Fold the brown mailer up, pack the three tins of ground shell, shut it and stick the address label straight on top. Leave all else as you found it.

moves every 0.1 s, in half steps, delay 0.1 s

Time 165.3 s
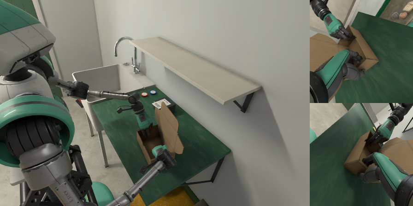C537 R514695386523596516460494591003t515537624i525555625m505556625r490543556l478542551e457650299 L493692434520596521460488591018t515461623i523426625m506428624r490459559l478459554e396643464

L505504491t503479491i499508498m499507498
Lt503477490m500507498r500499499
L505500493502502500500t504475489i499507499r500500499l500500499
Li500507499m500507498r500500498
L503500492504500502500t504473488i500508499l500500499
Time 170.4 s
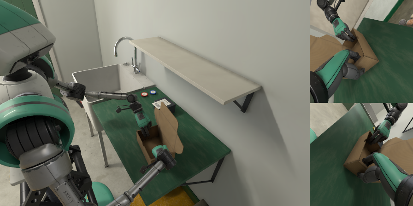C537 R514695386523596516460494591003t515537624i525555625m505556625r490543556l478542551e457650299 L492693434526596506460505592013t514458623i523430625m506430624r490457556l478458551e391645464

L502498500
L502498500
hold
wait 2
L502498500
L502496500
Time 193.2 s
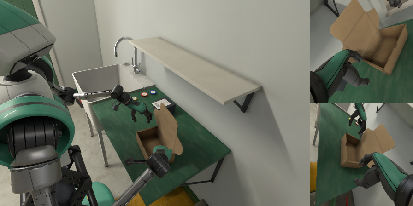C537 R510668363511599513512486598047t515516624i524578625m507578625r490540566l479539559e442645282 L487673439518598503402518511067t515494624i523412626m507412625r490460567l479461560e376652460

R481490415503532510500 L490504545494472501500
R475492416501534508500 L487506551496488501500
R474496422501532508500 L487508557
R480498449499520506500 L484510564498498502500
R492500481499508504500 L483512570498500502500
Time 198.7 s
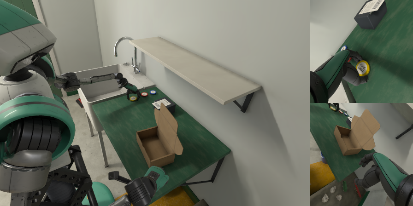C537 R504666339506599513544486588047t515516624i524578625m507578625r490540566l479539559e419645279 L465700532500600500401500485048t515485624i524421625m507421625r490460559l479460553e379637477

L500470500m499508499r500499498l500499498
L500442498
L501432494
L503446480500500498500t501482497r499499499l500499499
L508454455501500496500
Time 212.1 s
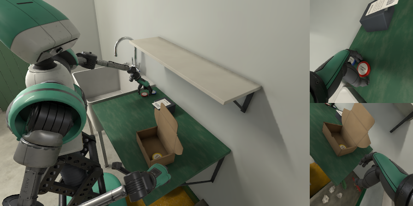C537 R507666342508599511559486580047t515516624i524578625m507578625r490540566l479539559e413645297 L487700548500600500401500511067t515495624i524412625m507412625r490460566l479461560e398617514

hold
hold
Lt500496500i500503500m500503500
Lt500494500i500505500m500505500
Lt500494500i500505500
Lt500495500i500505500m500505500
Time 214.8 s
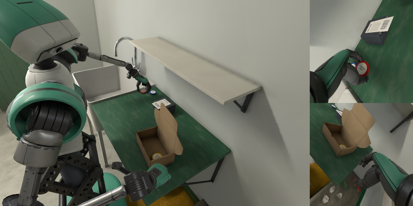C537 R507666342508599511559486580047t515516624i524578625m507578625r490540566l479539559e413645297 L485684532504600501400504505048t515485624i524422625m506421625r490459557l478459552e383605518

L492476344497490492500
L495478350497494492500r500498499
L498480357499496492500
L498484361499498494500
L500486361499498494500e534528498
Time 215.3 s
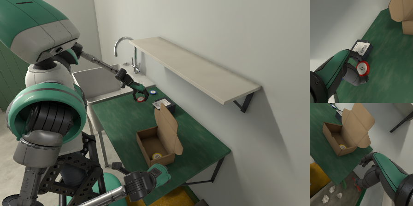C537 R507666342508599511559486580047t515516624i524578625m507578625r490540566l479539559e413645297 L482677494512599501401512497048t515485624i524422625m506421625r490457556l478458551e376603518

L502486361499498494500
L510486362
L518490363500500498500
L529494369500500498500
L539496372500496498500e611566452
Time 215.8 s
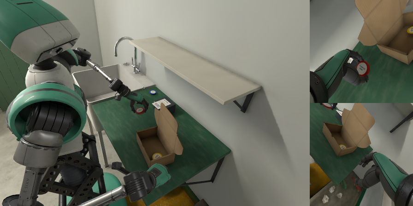C537 R507666342508599511559486580047t515516624i524578625m507578625r490540566l479539559e413645297 L483674459516599501401516496048t515485624i524422625m506421625r490457556l478458551e390615516

L548500375500488500500e621564435
L554500378500482502500e626564413
L554504376498472504500e623562389
L557502374497466506500e620554368
L559504372499460506500e610540347
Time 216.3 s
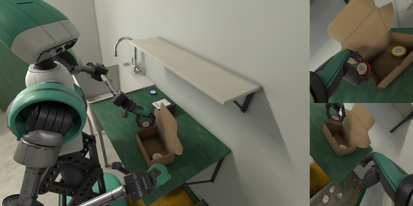C537 R507666342508599511559486580047t515516624i524578625m507578625r490540566l479539559e413645297 L495674428515599502403515483048t515485624i524422625m506421625r490457556l478458551e419631497

L550504392499464506500e585524358
L529500435499478504500
L509498479500492500500
hold
hold
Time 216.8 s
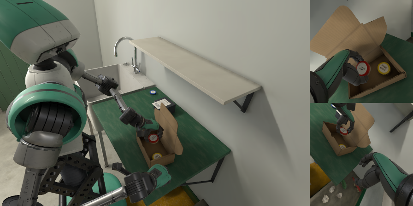C537 R507666342508599511559486580047t515516624i524578625m507578625r490540566l479539559e413645297 L504675407510599505409511460048t515485624i524422625m506421625r490457556l478458551e436637471

L500500502
hold
hold
L500500498
hold
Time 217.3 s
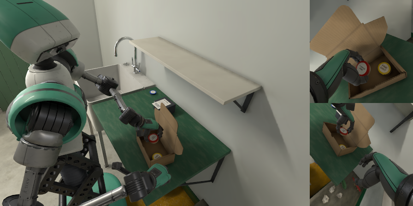C537 R507666342508599511559486580047t515516624i524578625m507578625r490540566l479539559e413645297 L504675407510599505409511460048t515485624i524422625m506421625r490457556l478458551e436637471

hold
hold
hold
L508542503494500511500
L513584508491500521500
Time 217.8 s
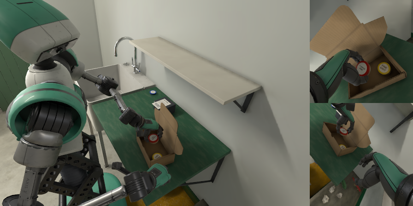C537 R507666342508599511559486580047t515516624i524578625m507578625r490540566l479539559e413645297 L505678407508600503409509460048t515485624i524422625m506421625r490457556l478458551e436637470

L511604507492500517500
L506590503e487518488
L500570500e491512491
L498546500500500500500
L498524500
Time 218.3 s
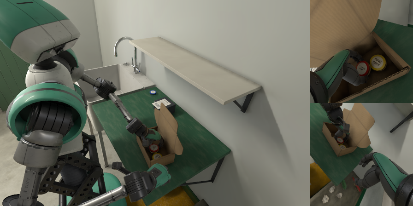C537 R507666342508599511559486580047t515516624i524578625m507578625r490540566l479539559e413645297 L506697408500600500408500460048t515485624i524422625m506421625r490457556l478458551e433641468

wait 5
L500498502
hold
hold
hold
Lt500491499i499504499m500504499
Lt499500500i500501500m500501500
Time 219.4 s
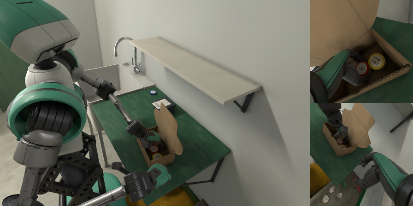C537 R507666342508599511559486580047t515516624i524578625m507578625r490540566l479539559e413645297 L506699408500600500408500460048t515485624i524422625m506421625r490457556l478458551e433642468

Lt500501500i500499500m500499500
Lt500501500i500498500m500498500
Lt500501500i500497500m500497500
Lt500502500i500497500m500497500
Lt500507500i500492500m500493500r500502504l500501503
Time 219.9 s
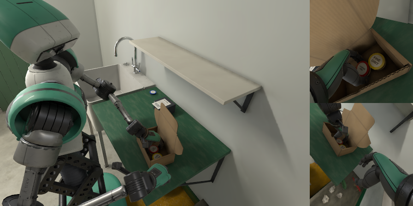C537 R507666342508599511559486580047t515516624i524578625m507578625r490540566l479539559e413645297 L506699408500600500408500460053t515488624i524420625m506419625r490457556l478458551e433642468

hold
Lr500502507l501502506
Lr500500504l500501504
Lr500500504l500500503
Lr500500502l500500502
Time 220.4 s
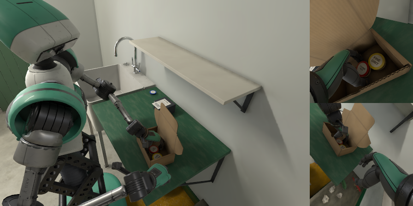C537 R507666342508599511559486580047t515516624i524578625m507578625r490540566l479539559e413645297 L506699408500600500408500460067t515494624i524412625m506412625r490459562l478460556e433642468

Lr500500502
Lr500500502
L500488500l501500501
L500468500r500501501
L498448500r500501501
L496434498501500496500l500501501
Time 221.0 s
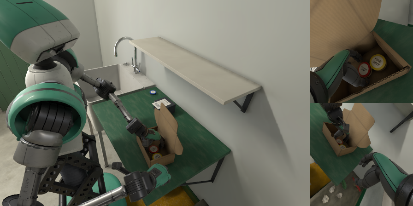C537 R507666342508599511559486580047t515516624i524578625m507578625r490540566l479539559e413645297 L506695408500600500408500460068t515495624i524412625m506412625r490459566l479460559e433641468

L494422497503500492500e515482512
L493408495508500485500e517478512
L477420523508504483500e499480540
L456450573506510487500e460484588
L441480617503514490500e423482625
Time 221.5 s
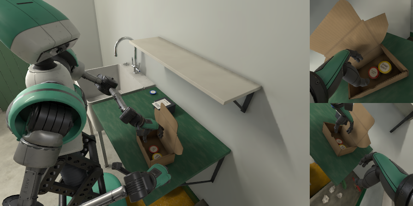C537 R507666342508599511559486580047t515516624i524578625m507578625r490540566l479539559e413645297 L503676410511599504408511462068t515495624i524412625m506412625r490460566l479461560e435637473

L436490633503516492500e400470632
L438496633503518494500e387458625
L441498630502518498500e379444611
L445500628502516500500e373434597
L453500631500516502500e371422578
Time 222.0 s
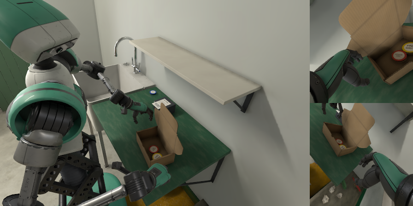C537 R507666342508599511559486580047t515516624i524578625m507578625r490540566l479539559e413645297 L488674443517599504404517476068t515495624i524412625m506412625r490460566l479461560e411629504

L464506637499516504500e377416559
L475508644499518504500
L487510648499518504500
L495514649499516506500
L499514645499514506500
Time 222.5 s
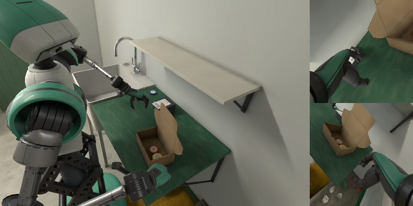C537 R507666342508599511559486580047t515516624i524578625m507578625r490540566l479539559e413645297 L481676478514599502401514491068t515495624i524412625m506412625r490460566l479461560e382609517

L504514644499510506500
L503514646499504506500
L503514652499498506500
L502514660499494504500
L503514664499488504500
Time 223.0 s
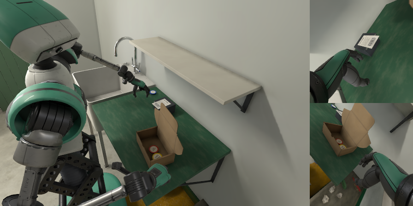C537 R507666342508599511559486580047t515516624i524578625m507578625r490540566l479539559e413645297 L482680515509600500400509496068t515495624i524412625m506412625r490460566l479461560e376602518

L512516657501484506500
L524518642501480506500e563522500
L542524612499478506500e581526496
L562526581499476506500
L578534552501472506500
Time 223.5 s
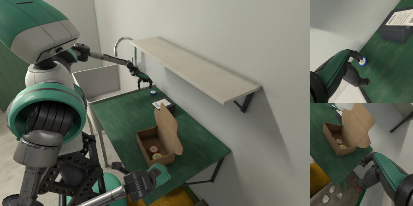C537 R507666342508599511559486580047t515516624i524578625m507578625r490540566l479539559e413645297 L488684550504600500402504480068t515495624i524412625m506412625r490460566l479461560e388606518

L588538540501468506500
L575538528501470506500
L545524514
hold
hold
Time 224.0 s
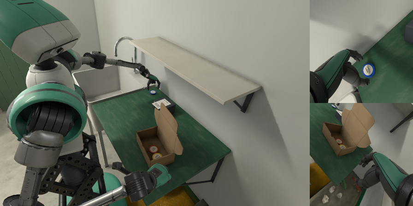C537 R507666342508599511559486580047t515516624i524578625m507578625r490540566l479539559e413645297 L504692558500600500408500460068t515495624i524412625m506412625r490460566l479461560e414614510

hold
hold
hold
L502502498
hold
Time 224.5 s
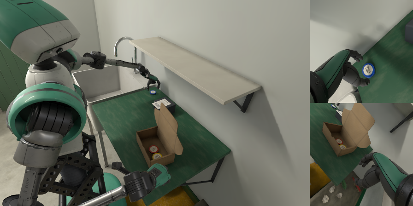C537 R507666342508599511559486580047t515516624i524578625m507578625r490540566l479539559e413645297 L504692558500600500408500461068t515495624i524412625m506412625r490460566l479461560e414614510

L500502498
L500500498
hold
hold
L501512494
L502524488
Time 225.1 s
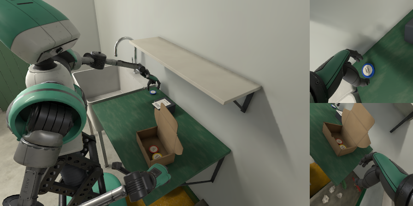C537 R507666342508599511559486580047t515516624i524578625m507578625r490540566l479539559e413645297 L505693558500600500408500461068t515495624i524412625m506412625r490460566l479461560e414615509

L501534490
L501534496
L500528500
L500518500
L498508500
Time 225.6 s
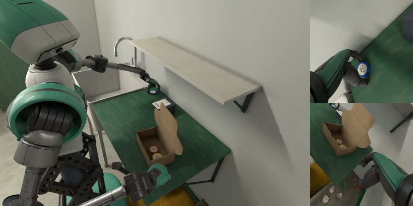C537 R507666342508599511559486580047t515516624i524578625m507578625r490540566l479539559e413645297 L505700556500600500408500461068t515495624i524412625m506412625r490460566l479461560e417618507

hold
L500500500
hold
hold
Lt500494500i500505500m500505500
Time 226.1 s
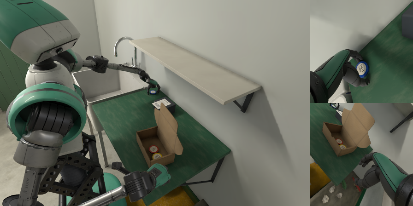C537 R507666342508599511559486580047t515516624i524578625m507578625r490540566l479539559e413645297 L505701556500600500408500461068t515495624i524412625m506412625r490460566l479461560e418619506

hold
Li500505500m500505500
Lt500495500i500505500m500505500
Lt500496500i500505500m500505500
Lt500496500i500505500m500505500
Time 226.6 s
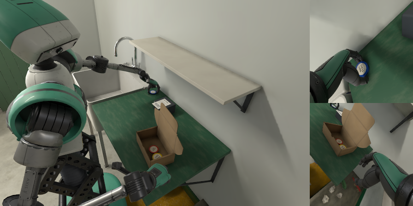C537 R507666342508599511559486580047t515516624i524578625m507578625r490540566l479539559e413645297 L505701556500600500408500461053t515487624i524420625m506419625r490460566l479461560e418619506

Lt500501500i500505500m500501500
Li500505500
Lt500497500i500501500m500502500
Lt501489499i499502500m500505499r500500498l500499499
Lt501482498i499505499m500508498r500500497l501500497
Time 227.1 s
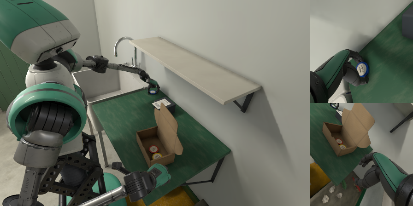C537 R507666342508599511559486580047t515516624i524578625m507578625r490540566l479539559e413645297 L505701556500600500408500461052t515489624i524423625m506421625r490460566l479461560e418619506

Lt501481498i499507499m500508498
Lt501481498i499509499m500510498r500500497l501499497
Lr500500497l501499497
hold
Lt500482497r500500497l500500498
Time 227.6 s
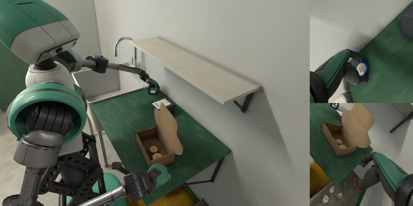C537 R507666342508599511559486580047t515516624i524578625m507578625r490540566l479539559e413645297 L505701556500600500408500461048t515486625i524423626m506421625r490460561l479460555e418619506

hold
Lr500499497l500500498
hold
L498498502
Lr499499498l500499499
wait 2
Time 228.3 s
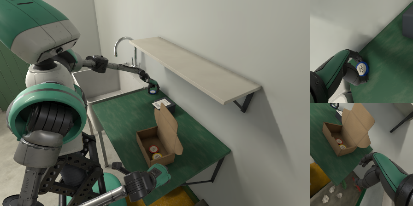C537 R507666342508599511559486580047t515516624i524578625m507578625r490540566l479539559e413645297 L504701557500600500408500461048t515486625i524423626m506421625r490459557l479460552e417619506

L502468500r500498499l500499499
L496440498
L471428488500510498500e425450549
L439440472501524496500e395452551
L413452458501532494500e371456544
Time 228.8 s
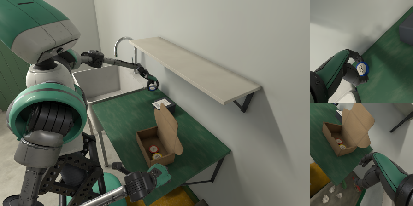C537 R507666342508599511559486580047t515516624i524578625m507578625r490540566l479539559e413645297 L501690555501600501406501465048t515486625i524423626m506421625r490457556l478458551e410613512

L402460445501534494500e369460530
L415468425499532494500
L438472403499526494500
L462480376499522494500
L480482356499518496500
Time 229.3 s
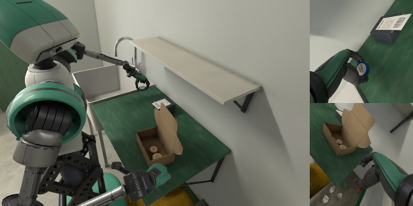C537 R507666342508599511559486580047t515516624i524578625m507578625r490540566l479539559e413645297 L481681537507600502401507489048t515486625i524423626m506421625r490457556l478458551e381603519

L503488335499512496500
L518492333499508496500
L517496385
L508496455
L502498496498500500500
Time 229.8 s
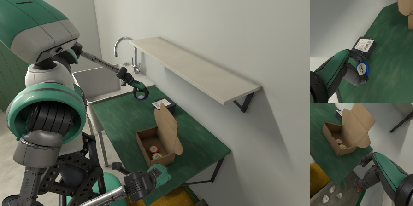C537 R507666342508599511559486580047t515516624i524578625m507578625r490540566l479539559e413645297 L482678504510599501401510497048t515486625i524423626m506421625r490457556l478458551e376602518

L500500502
hold
hold
L504500502 B498499500
L507500505 B496499500
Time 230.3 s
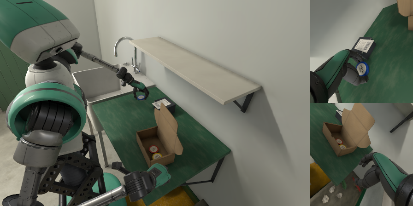C537 R507666342508599511559486580047t515516624i524578625m507578625r490540566l479539559e413645297 L482679504510599500401510497048t515486625i524423626m506421625r490457556l478458551e376602518

L509498507 B494498501
L511496507 B493498501
L515498512 B492497501
L519498512 B490496501
L520500517 B488495502
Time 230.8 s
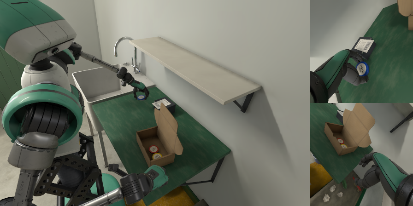C537 R504666340508599511559486580047t515516624i524578625m507578625r490540566l479539559e411645295 L482679504510599500401510497048t515486625i524423626m506421625r490457556l478458551e375603517

L522498515 B487495502
L522498517 B486495501
L526498519500502500500 B485495501
L527500522e526500501 B484495502
L529498522 B484495502
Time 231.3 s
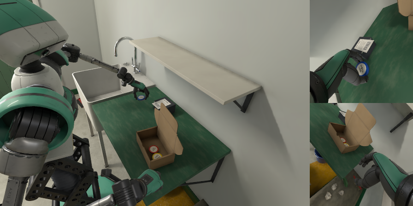C537 R499666336508599511558486580047t515516624i524578625m507578625r490540566l479539559e406645290 L483679504510599500401510498048t515486625i524423626m506421625r490457556l478458551e374605511

L527498522 B484494502
L527496522 B484494502
L527498522 B484494502
L528498520 B484495502
L526500519 B484495502
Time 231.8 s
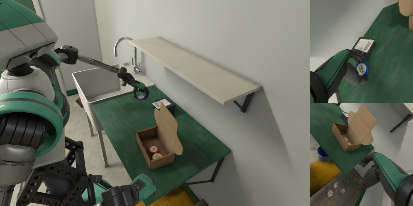C537 R493666330508599511558486581047t515516624i524578625m507578625r490540566l479539559e401645284 L483679504510600500401510497048t515486625i524423626m506421625r490457556l478458551e374606505

L526498519502502498500 B485495502
L524500519 B487495501
L520498517 B488495501
L519500512 B489496501
L517500512 B491497501
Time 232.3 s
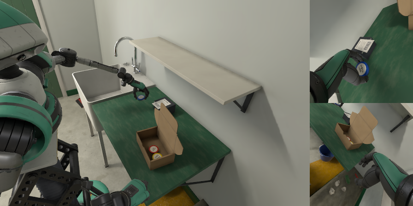C537 R487666326508599511557486581047t515516624i524578625m507578625r490540566l479539559e395645278 L482679504511599501401511498048t515486625i524423626m506421625r490457556l478458551e373608498

L513498510 B493498501
L509500509 B494498501
L507500507 B496498501
hold
hold
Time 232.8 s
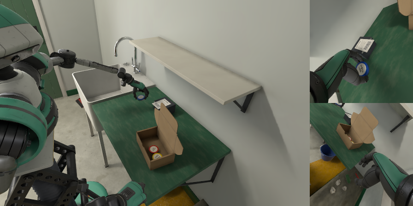C537 R485666324508599511557486581047t515516624i524578625m507578625r490540566l479539559e393645277 L482679504511599501401511497048t515486625i524423626m506421625r490457556l478458551e373608496

hold
hold
hold
hold
hold
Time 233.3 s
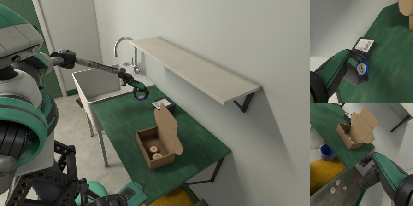C537 R486666324508599511557486581047t515516624i524578625m507578625r490540566l479539559e393645277 L482679504511599501401511497048t515486625i524423626m506421625r490457556l478458551e373608496

hold
L499498490
L493492443501496496500
L488486390501492492500
L490482358501490492500
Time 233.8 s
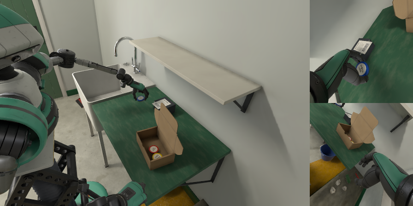C537 R486666324508599511557486581047t515516624i524578625m507578625r490540566l479539559e393645277 L482678497512599501401512496048t515486625i524423626m506421625r490457556l478458551e372608496

L497482352501488492500
L508486358501486494500
L518490361501484496500
L529492367498484498500e568542472
L537496366498482500500e588544461
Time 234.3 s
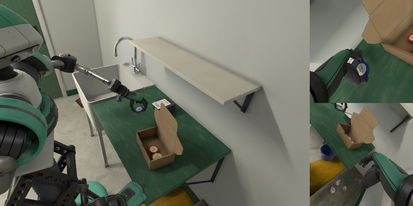C537 R486666324508599511557486581047t515516624i524578625m507578625r490540566l479539559e393645277 L483674458517598504403518483048t515486625i524423626m506421625r490457556l478458551e377616492

L552500362498478502500e611548440
L561502355498474504500e626550415
L564504363497474506500e624540401
L558512382499478510500e606528399
L541542431496486518500t502482497i500509499m499510498e569520420
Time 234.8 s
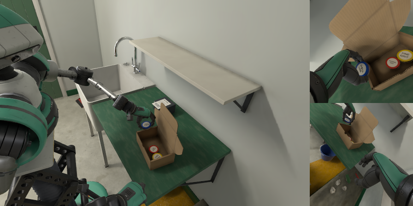C537 R486666324508599511557486581047t515516624i524578625m507578625r490540566l479539559e393645277 L496675427513599505408514464048t515486625i524423626m506421625r490457556l478458551e400626477

L525574477491494521500e535518448
L511596506492498517500e508524469
L505596507e499528474
L500578502e494524481
L500554502
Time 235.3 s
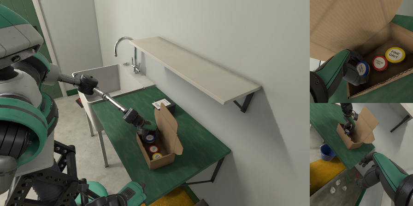C537 R486666324508599511557486581047t515516624i524578625m507578625r490540566l479539559e393645277 L500694421500600501409500460048t516485625i525424626m505421625r490457556l478458551e410631463

L496536501498500502500
hold
hold
hold
hold
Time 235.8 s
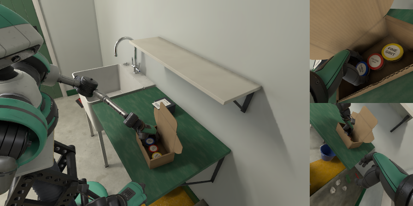C537 R486666324508599511557486581047t515516624i524578625m507578625r490540566l479539559e393645277 L500699421500600501408500460047t516486624i525424626m505421625r490457556l478458551e410633461

hold
Rt500505500i500495500m500495500 Lt500491499i499504499m500505499
Ri500490500m500490500 Lt500501500i500501500m500501500
Rt500505500m500494500 Li500499500m500499500
Rt500504500i500496500m500496500 Lt500501500i500498500m500498500
Rt500504500i500498500m500497500 Lt500501500i500497500m500497500
